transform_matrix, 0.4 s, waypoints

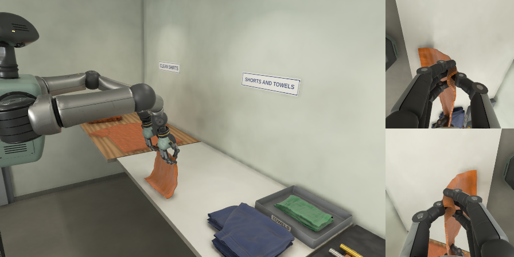R 674 -36 191, 31 -2 -95, -95 -1 -31, 2, tips 0 -8 145, 23 -3 144, 0 12 149, -23 -1 145. L 675 152 191, 32 1 -95, 95 -1 32, 0, tips 0 9 145, 23 2 144, 0 -9 148, -23 0 145. Base. Camera 98 -1042 722, 54 79 -30, 83 -55 5
right matrix: 0.007 -0.950 0.313 0.674 -1.000 -0.012 -0.015 -0.036 0.018 -0.313 -0.950 0.191; gripper: 0.002; thumb: 0.000 -0.008 0.145; index: 0.023 -0.003 0.144; middle: 0.000 0.012 0.149; ring: -0.023 -0.001 0.145
left matrix: 0.003 0.948 0.319 0.675 1.000 -0.006 0.006 0.152 0.008 0.319 -0.948 0.191; gripper: 0.000; thumb: 0.000 0.009 0.145; index: 0.023 0.002 0.144; middle: 0.000 -0.009 0.148; ring: -0.023 0.000 0.145
base: 0.000 0.000 0.000

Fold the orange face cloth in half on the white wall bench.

right matrix: 0.006 -0.939 0.345 0.702 -1.000 -0.013 -0.017 -0.035 0.020 -0.344 -0.939 0.175; gripper: 0.000; thumb: 0.000 0.004 0.140; middle: 0.000 0.000 0.144; ring: -0.023 -0.003 0.145
left matrix: -0.002 0.936 0.351 0.703 1.000 0.000 0.006 0.152 0.006 0.351 -0.936 0.175; gripper: 0.001; thumb: 0.000 -0.002 0.141; middle: 0.000 0.001 0.144; ring: -0.023 0.000 0.144
